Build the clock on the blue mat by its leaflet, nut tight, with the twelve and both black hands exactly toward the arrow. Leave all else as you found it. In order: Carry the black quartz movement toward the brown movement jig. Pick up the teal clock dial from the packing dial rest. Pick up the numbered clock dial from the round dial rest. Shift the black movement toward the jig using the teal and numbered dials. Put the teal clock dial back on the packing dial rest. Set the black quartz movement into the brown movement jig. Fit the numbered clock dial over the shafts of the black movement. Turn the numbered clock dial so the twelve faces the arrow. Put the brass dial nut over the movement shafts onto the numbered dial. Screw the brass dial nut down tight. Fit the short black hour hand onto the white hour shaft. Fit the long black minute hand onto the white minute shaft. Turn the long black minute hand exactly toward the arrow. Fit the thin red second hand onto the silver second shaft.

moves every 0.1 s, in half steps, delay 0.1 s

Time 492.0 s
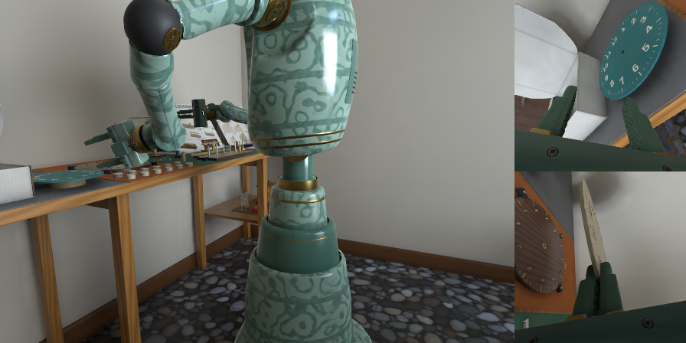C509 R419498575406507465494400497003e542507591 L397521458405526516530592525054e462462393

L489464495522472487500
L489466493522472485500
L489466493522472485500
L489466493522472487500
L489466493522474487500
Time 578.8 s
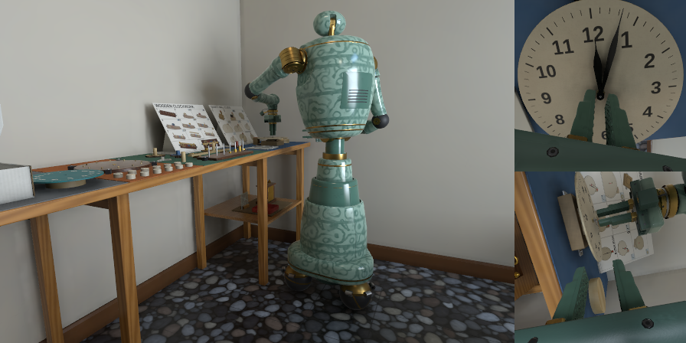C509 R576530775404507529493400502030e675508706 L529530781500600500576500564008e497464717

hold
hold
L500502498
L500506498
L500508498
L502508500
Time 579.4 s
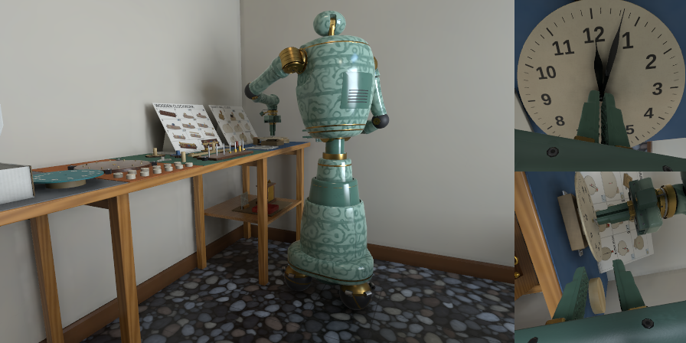C509 R576530775404507529493400502030e675508706 L529531781500600500576500565005e498464716

L500510500
L500512500
L500514500
L500518498
L500520498
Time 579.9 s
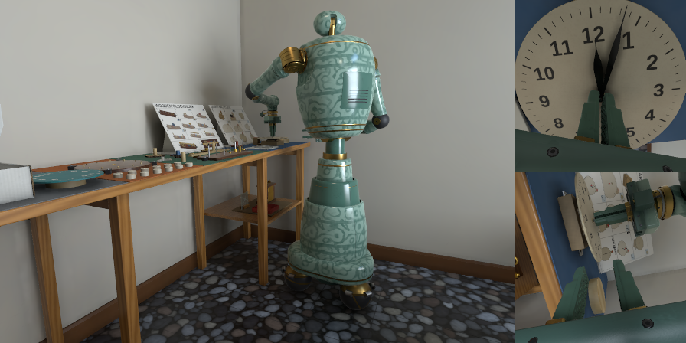C509 R577529775404507529493400502030e675508706 L529532781500600500576500565005e498465716

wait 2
L500510500
L500502500
L500498500
L500496500500500500511
hold
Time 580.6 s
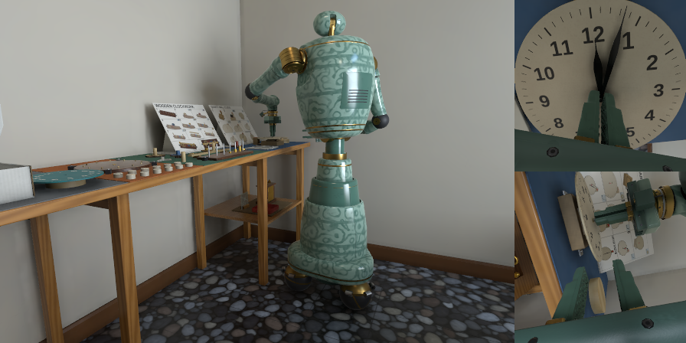C509 R576530775404507529493400502030e676508706 L529531781500600500576500565005e498465717

hold
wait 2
L500502500
L500506498
hold
L502502500
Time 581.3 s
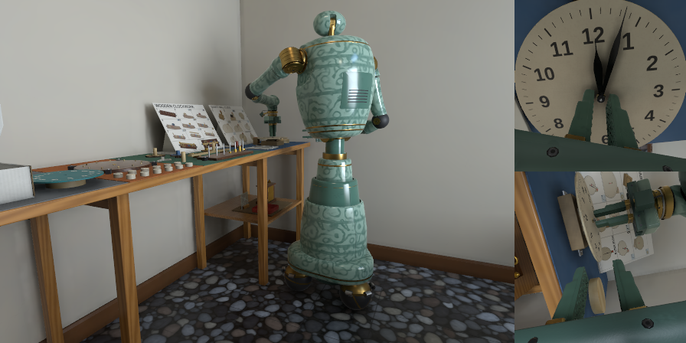C509 R576530775404507529493400502030e676508706 L529532781500600500576500565016e498465717

L502500500500500500484
hold
hold
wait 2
L500496500
L500494500
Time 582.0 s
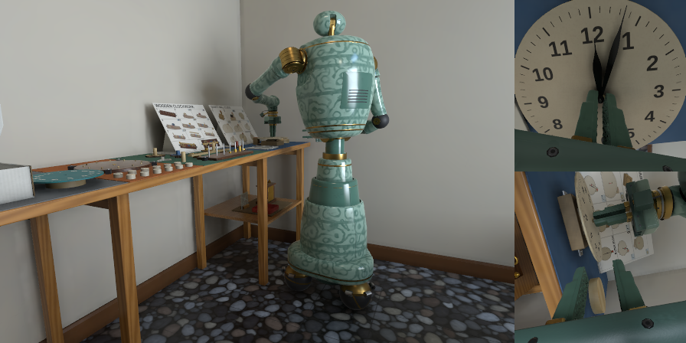C509 R576530775404507529493400502030e675508706 L529532781500600500576500565008e498465717

hold
hold
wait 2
L500500498
L500502498502494500500
L500502498502464500500
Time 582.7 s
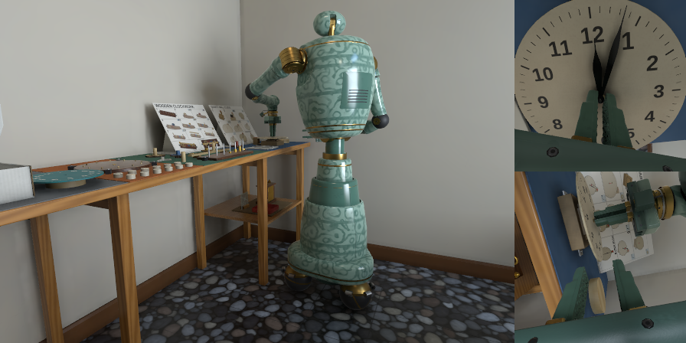C509 R576530775404507529493400502030e675508706 L529532781500600500575500566008e498465716

L500500500500438500500
L500498500500450500500
L500498500500474500500
hold
hold
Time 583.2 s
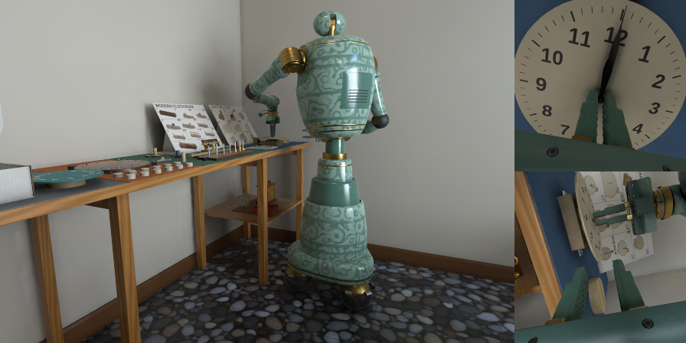C509 R576530775404507529493400502030e675508706 L529532781500600500549500587008e498465717

hold
hold
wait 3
L500498500500500500512
hold
hold
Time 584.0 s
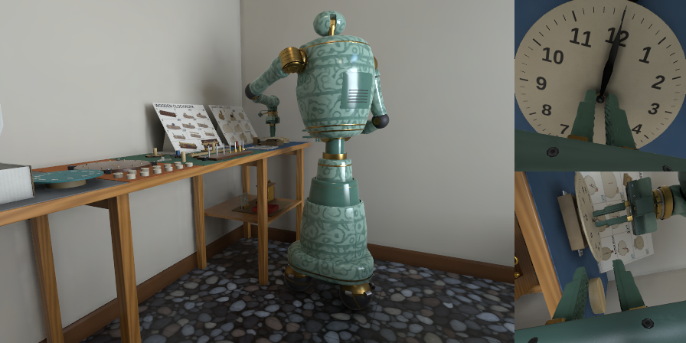C509 R576530775404507529493400502030e675508706 L529532782500600500549500587020e498465717

L500498498
L499488496
L495472488502502500500
L488468481506508501500
L484478473513520505500
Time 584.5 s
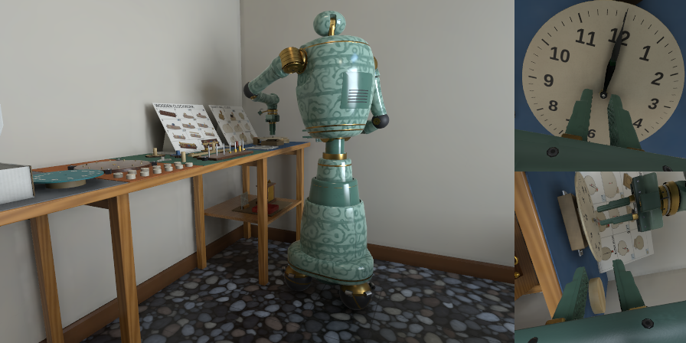C509 R576530775404507529493400502030e675508706 L527527779499600504553497585020e494462714

L481488468518528509500
L480494466518530509500
L480496466518530511500
L480498466517530513500
L479498462516530512500
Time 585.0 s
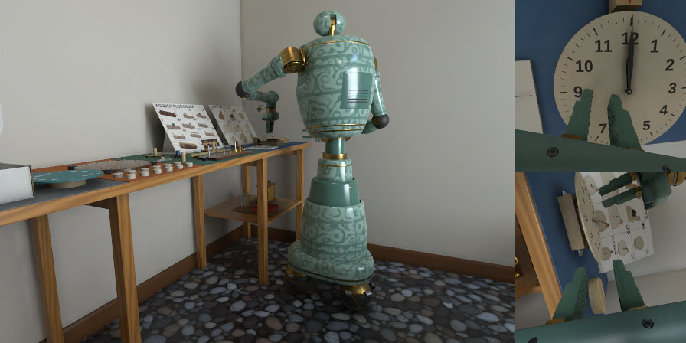C509 R576530775404507529493400502030e675508706 L522525771493598521573491568020e484463700

L477498461514530512500
L479500460513532514500
L477498459511532515500
L476498457507532514500
L476498455503534513500
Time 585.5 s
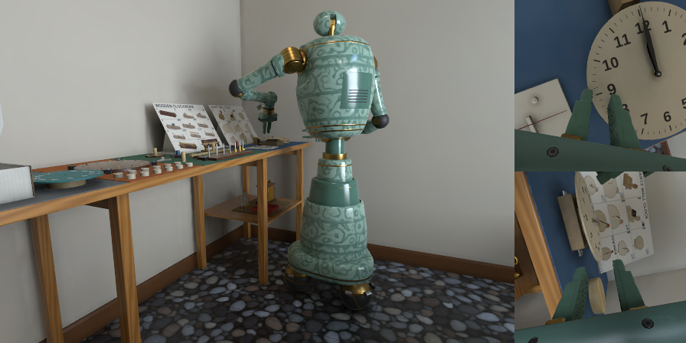C509 R576530775404507529493400502030e675508706 L516525760489593534590495542020e477462685

L477500453499534514500
L477500451497534514500
L477500451493534511500
L477500451489532510500
L479500453488532507500
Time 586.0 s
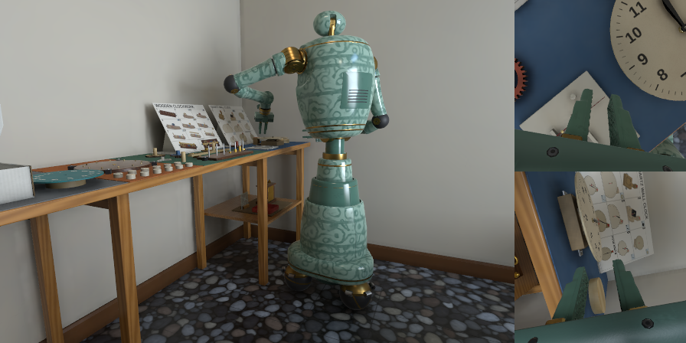C509 R576530775404507529493400502030e675508706 L509525745489594533599508509020e472457672

L479502451484532506500
L479504451482532506500
L481506454481532503500
L484510457479530501500
L485518461478530499500
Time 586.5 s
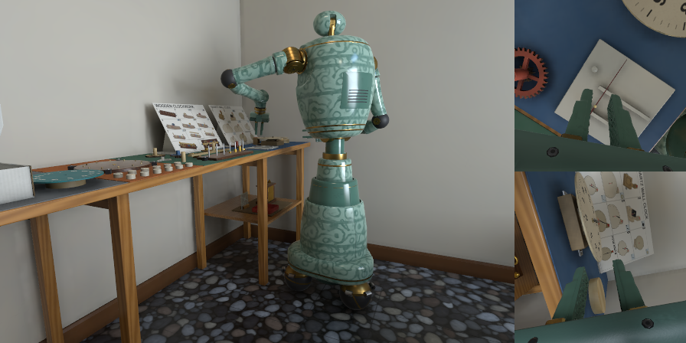C509 R576530775404507529493400502030e675508706 L505527734493598520597511480020e470452664

L488528466478530499500
L492536475478528497500
L496538484481526495500
L500534492483522496500
L501524496488516497500
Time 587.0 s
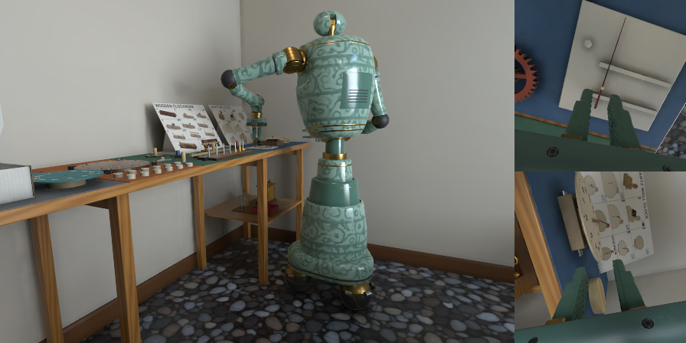C509 R576530775404507529493400502030e675508706 L503536728500600502589501455020e471454667

L500512498
hold
hold
hold
L501508502
L501518502
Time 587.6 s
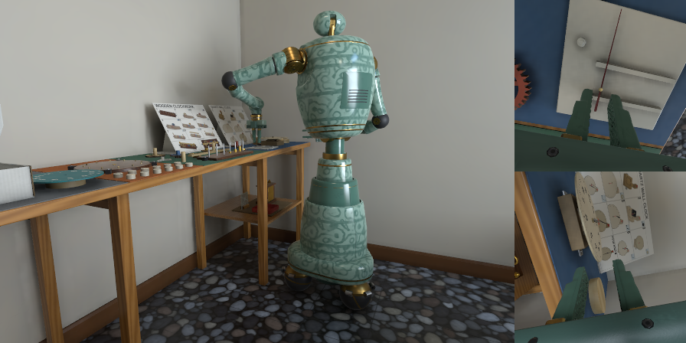C509 R576530775404507529493400502030e675508706 L503538728500600500588500452020e471455668

L501522502
L502518500500500502500
L502514500
L500508500
L500504500
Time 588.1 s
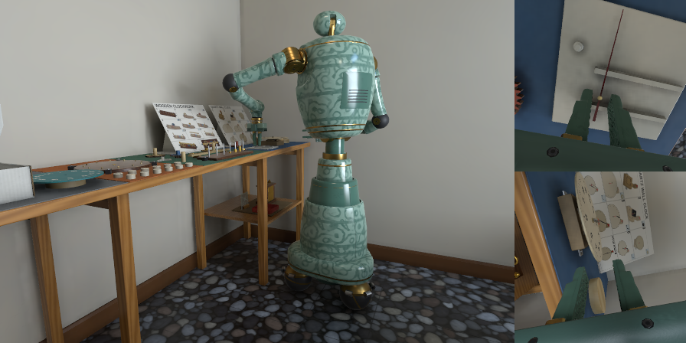C509 R576530775404507529493400502030e675508706 L503543729500600500588500452020e472458670

L500502500
hold
hold
L500498500500500500480
hold
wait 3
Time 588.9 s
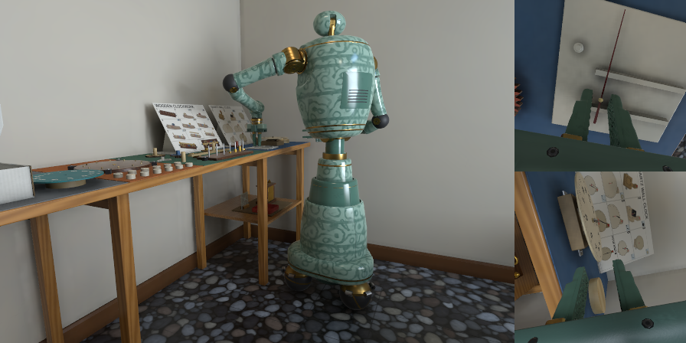C509 R576530775404507529493400502030e675508706 L503543729500600500588500452020e472458670

hold
hold
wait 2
L500494498
L500484498
L500470500500490500500
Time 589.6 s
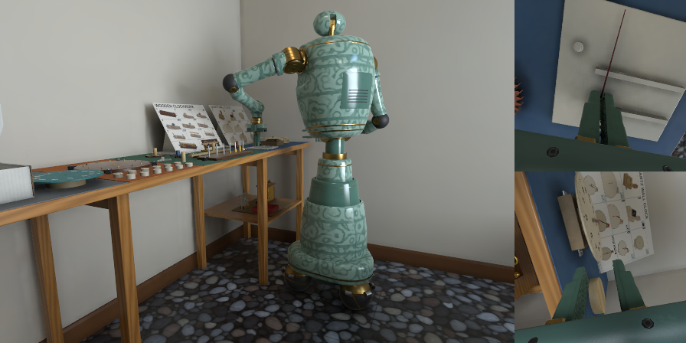C509 R576530775404507529493400502030e675508706 L503541728500600500588500452003e472457670

L501458502500478500500
L504450507500470500500
L507448512500466500500
L513456524498464500500
L518466535498462500500
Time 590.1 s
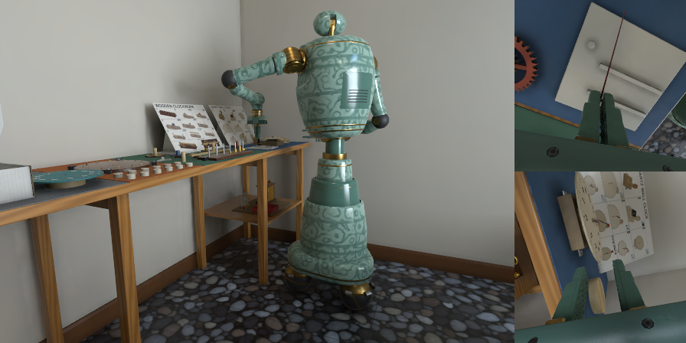C509 R576530775404507529493400502030e675508706 L504529731500600500598500478003e470453671

L524478545500462500500
L525488549500464500500
L524494551500464500500e513500557
L527498550502464500500
L527500550502462500500
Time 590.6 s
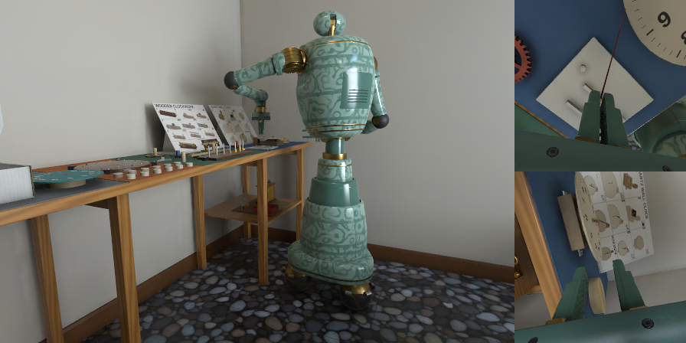C509 R576530775404507529493400502030e675508706 L512526746500600500599500516003e473453685

L527500550500462500500
L526498552500464500500
L526498552500464500500
L525500549502462500500
L525500549502462500500
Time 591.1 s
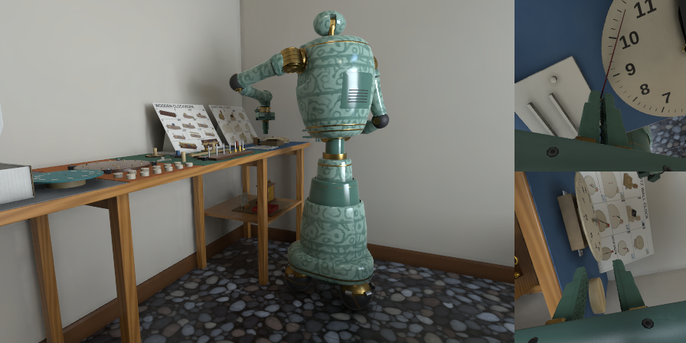C509 R576530775404507529493400502030e675508706 L518526758500600500588500547003e479455699

L525500549502464500500
L526498552500464500500
L527498550500464500500
L527500550502464500500
L525500549502464500500
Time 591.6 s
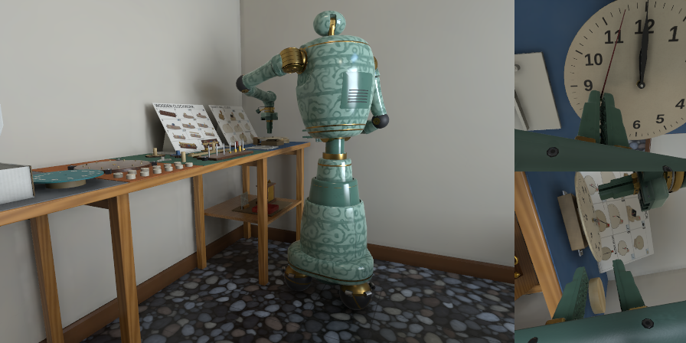C509 R576530775404507529493400502030e675508706 L525526772500600500567500574003e488455711

L525502549500464500500
L521508540500470500500
L514512528502478500500
L507508514502488500500
hold
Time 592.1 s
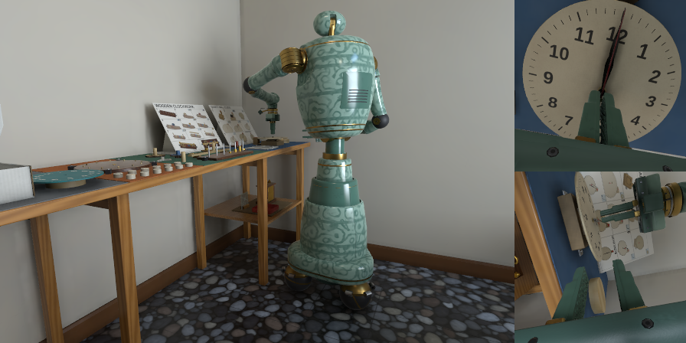C509 R576530775404507529493400502030e675508706 L529528782500600500548500588003e496456719

hold
hold
L499502498
L499504498
L499506498
L500506500
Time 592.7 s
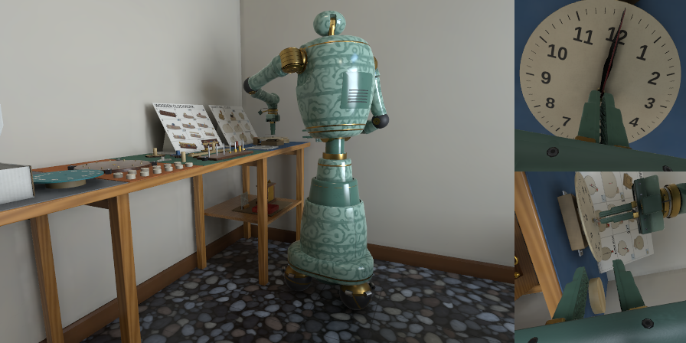C509 R576530775404507529493400502030e675508706 L529529781500600500548500588003e496457719

L500504500
L500502500
L500502498
L500504498
hold
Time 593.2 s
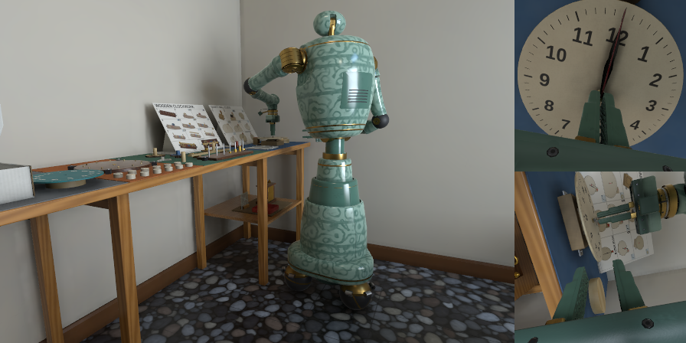C509 R576530775404507529493400502030e675508706 L529530781500600500548500588003e496457719

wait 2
L500504498
L502504500
hold
L500504502
L498504500
hold
